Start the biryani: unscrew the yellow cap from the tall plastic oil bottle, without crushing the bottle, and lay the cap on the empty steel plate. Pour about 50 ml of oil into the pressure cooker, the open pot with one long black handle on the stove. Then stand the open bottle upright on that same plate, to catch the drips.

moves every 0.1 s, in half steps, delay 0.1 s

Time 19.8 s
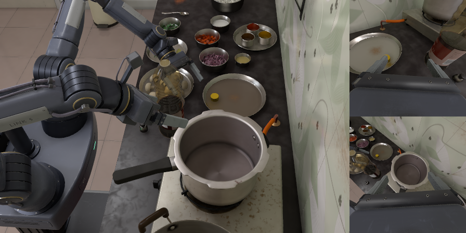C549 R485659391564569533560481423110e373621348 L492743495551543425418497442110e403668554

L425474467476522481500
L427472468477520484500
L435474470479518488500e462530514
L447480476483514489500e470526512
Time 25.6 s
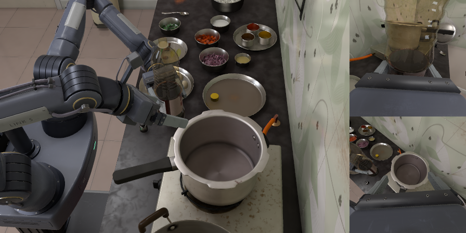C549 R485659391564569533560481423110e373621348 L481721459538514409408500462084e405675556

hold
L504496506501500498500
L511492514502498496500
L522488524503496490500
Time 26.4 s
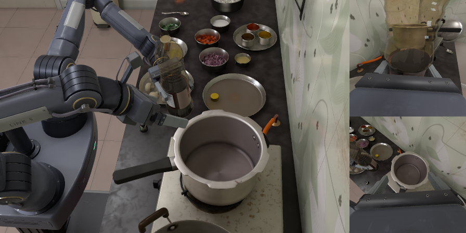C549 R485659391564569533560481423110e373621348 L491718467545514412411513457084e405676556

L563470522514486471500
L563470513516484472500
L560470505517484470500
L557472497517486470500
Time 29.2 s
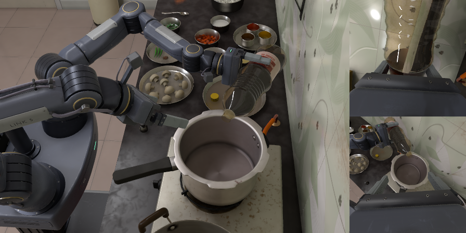C549 R485659391564569533560481423110e372621348 L554692452592502462493599489084e448689534

hold
hold
hold
hold
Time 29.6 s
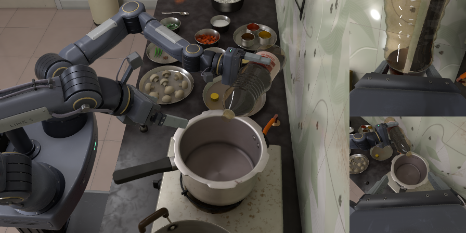C549 R485659391564569533560481422110e372621348 L554692452592502461493599489084e448689534

hold
hold
hold
hold
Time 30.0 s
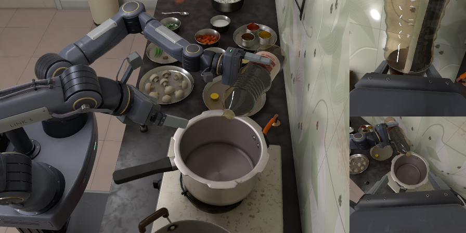C549 R485659391564569533560481423110e372621348 L554692452592502461493599489084e448689534

hold
hold
hold
hold
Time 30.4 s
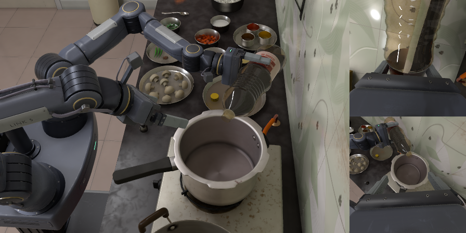C549 R485659391564569533560481423110e372621348 L554692452592502461493599489084e448689534

hold
hold
hold
hold
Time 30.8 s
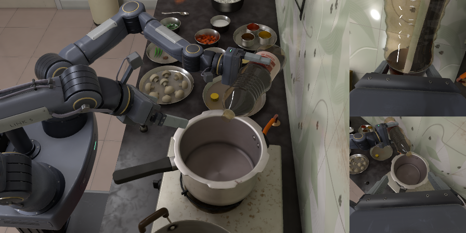C549 R485659391564569533560481423110e372621348 L554692452592502461493599489084e448689534

hold
hold
L497492501
L497490501501500498500
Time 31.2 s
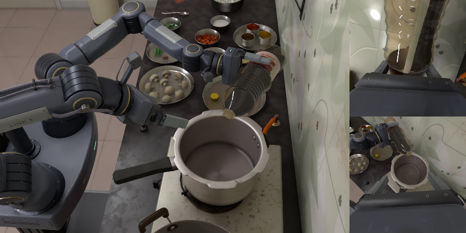C549 R485659391564569533560481423110e372621348 L554692452592502461493599489084e448689534

L497488501504500496500
L498486499507500495500
L498484499509500496500
L498482499509500496500
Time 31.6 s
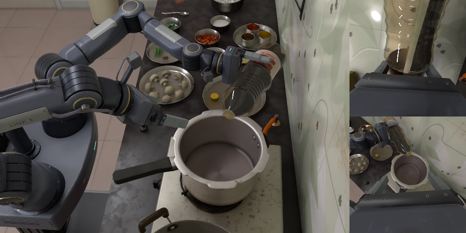C549 R485659391564569533560481423110e372621348 L554690452592501461496600494084e448687533

L497482501506500496500
L497484501504500496500
L498488499504500497500
L498490499504500497500
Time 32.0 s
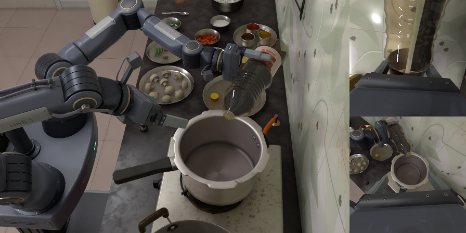C549 R485659391564569533560481423110e372621348 L554688453592500462499600498084e447685533

hold
L496494500
hold
hold
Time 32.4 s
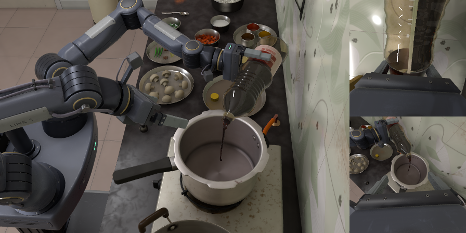C549 R485659391564569533560481423110e372621348 L554687452592500461500600500084e447684533

hold
hold
hold
hold
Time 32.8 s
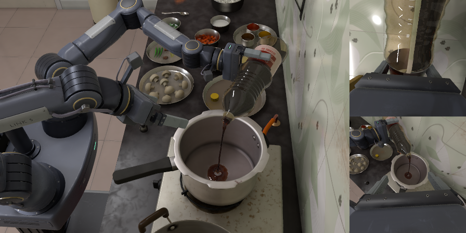C549 R485659391564569533560481423110e372621348 L554687453592500462500600500084e447684533

hold
hold
hold
hold
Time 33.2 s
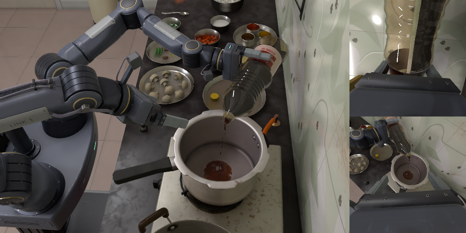C549 R485659391564569533560481423110e372621348 L554687452592500462500600500084e447684533

hold
hold
hold
hold
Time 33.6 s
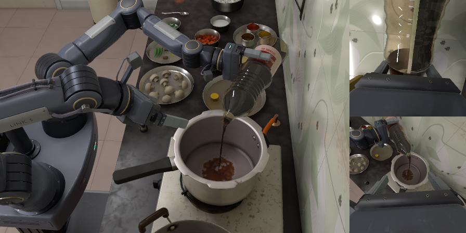C549 R485659391564569533560481423110e372621348 L554687452592500461500600500084e447684533

hold
hold
hold
hold
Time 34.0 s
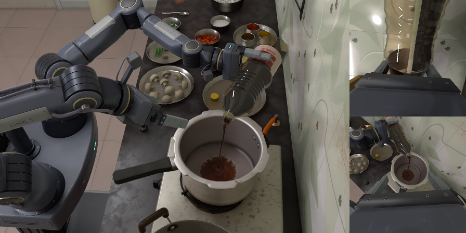C549 R485659391564569533560481423110e372621348 L554687452592500462500600500084e447684533

hold
hold
hold
hold
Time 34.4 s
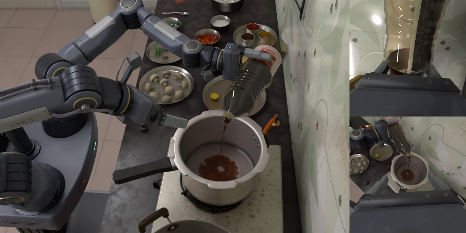C549 R485659391564569533560481423110e372621348 L554687452592500461500600500084e447684533

hold
hold
hold
hold
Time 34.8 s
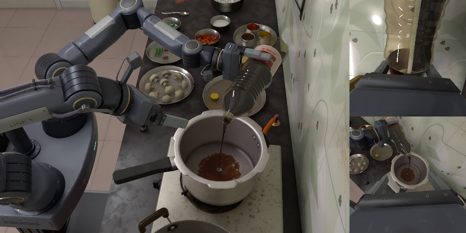C549 R485659391564569533560481423110e372621348 L554687452592500461500600500084e447684533

hold
hold
hold
hold
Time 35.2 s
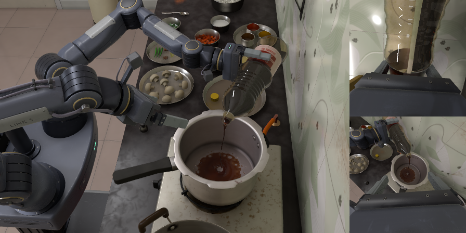C549 R485659391564569533560481423110e372621348 L554687452592500462500600500084e447684533

hold
hold
L498498499496500503500
L496502498494500504500
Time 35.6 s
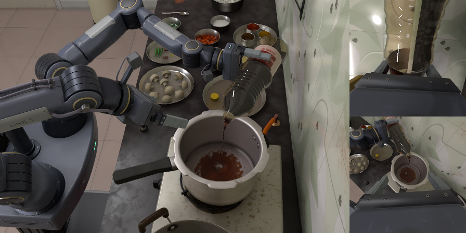C549 R485659391564569533560481423110e372621348 L554687452592500461500600500084e447684533

L496510496487500507500
L494518495481500511500
L494524495478500513500
L493524496475500514500
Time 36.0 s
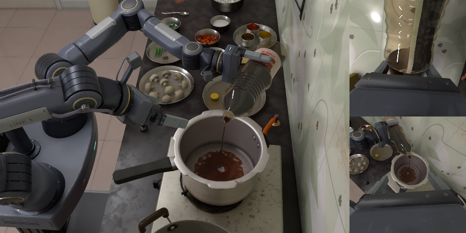C549 R485659391564569533560481423110e372621348 L554691452592502461494599490084e448688534

L494522508473500513500
L496516525472500515500
L497512543471500517500
L497506555471500517500
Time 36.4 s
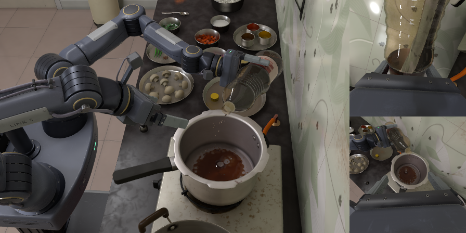C549 R485659391564569533560481423110e372621348 L553696455592505461482594470084e446694537

L498504562472500515500
L498502566471500517500
L497506564471500517500
L497510561471498517500
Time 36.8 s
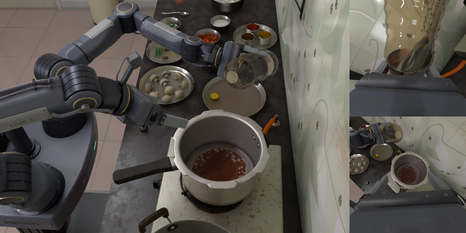C549 R485659391564569533560481423110e372621348 L553698468591508459470582451084e439693543

L496514558470498516500
L494514553470500516500
L492520547471500517500
L489524544471500517500
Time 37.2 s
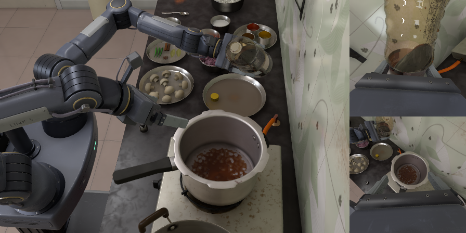C549 R485659391564569533560481423110e372621348 L553702480590511457461564434084e433691547

L489528539471498517500
L491530536471498517500
L489532530470500516500
L486536529469500518500
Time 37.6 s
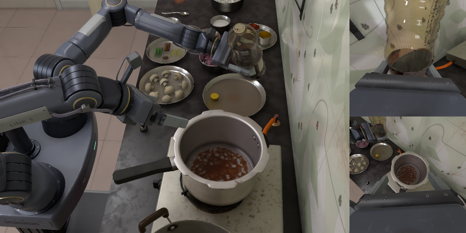C549 R485659391564569533560481423110e372621348 L551709489588513455454541421084e429691550

L486542529471500519500
L487546527471500517500
L488554525470500516500
L487560522472500515500
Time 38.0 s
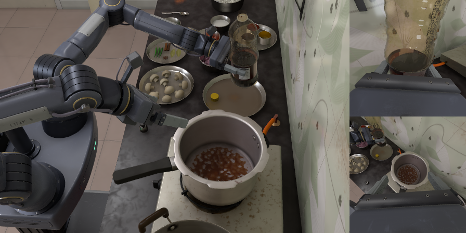C549 R485659391564569533560481423110e372621348 L548720495586514452450515415084e427693551

L489568517481498511500
L494570508490500506500
L497552501496500503500
L497528496
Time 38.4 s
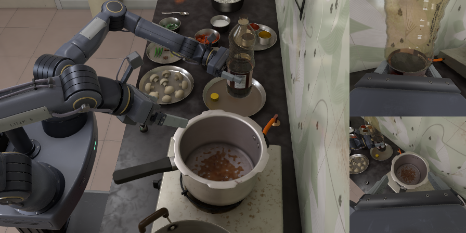C549 R485659391564569533560481423110e372621348 L547736498586514450450500414084e427701551

L497510496
L496502498
hold
hold
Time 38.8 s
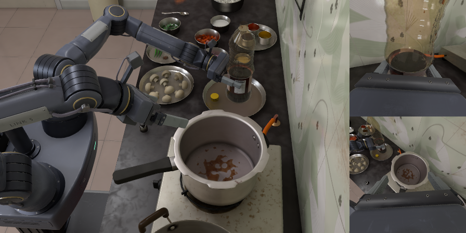C549 R485659391564569533560481423110e372621348 L547738498586514450450501414084e427703551

hold
L498500499499500502526
hold
L496498498500500500500
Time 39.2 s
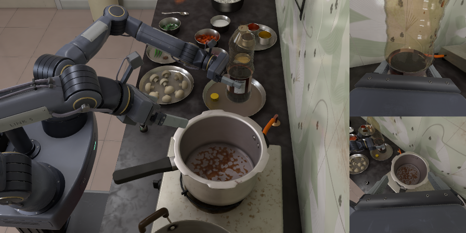C549 R485659391564569533560481423110e372621348 L547738498586514450450500414084e427703551

hold
L498500499
hold
L496498500
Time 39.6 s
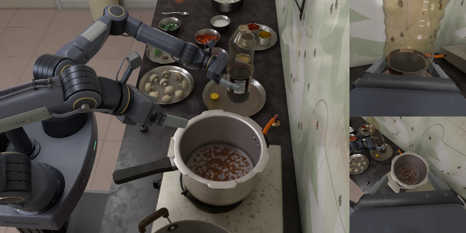C549 R485659391564569533560481423110e373621348 L547738498586514450450500414110e427703551

L487496505
L473492513
L456486525
L438482534
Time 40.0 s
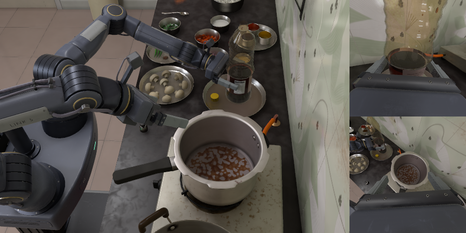C549 R485659391564569533560481423110e373621348 L543737500586514450450500413110e422701554

L423478542
L416470548503500504500
L417458546506502510500
L424448540508502515500
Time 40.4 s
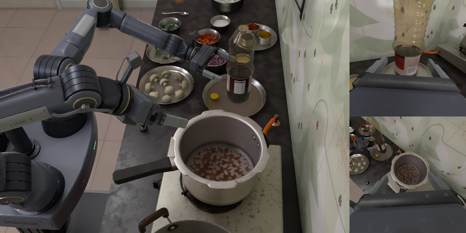C549 R485659391564569533560481423110e373621348 L528732510586516451450500413110e406689558

L432442538511500519500
L442442531513500520500
L455452522510500516500
L467462517507500513500
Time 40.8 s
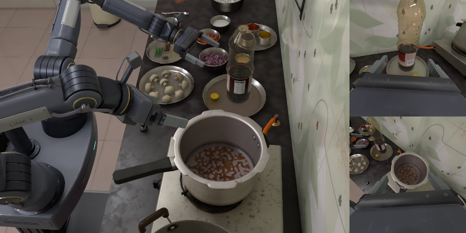C549 R485659391564569533560481423110e373621348 L514721517582531452450500413110e398660551

L479474512504500509500
L487484505504502506500
hold
L497496501
